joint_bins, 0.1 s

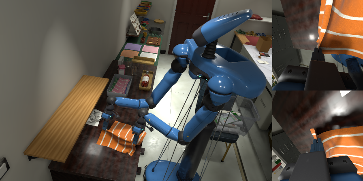R joints 3 23 84 19 -90 45, 635 -172 100, 29 30 -91, -64 -64 -42, 3. L joints -41 10 103 -26 -110 -13, 451 14 100, 29 30 -91, -64 -64 -42, 2. Torso joints 789. Base. Camera 823 942 1247, -29 -77 -57, -95 30 7

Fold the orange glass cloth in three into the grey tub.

130 124 138 132 129 136 13 129 128 133 123 130 116 8 128 128 128 128
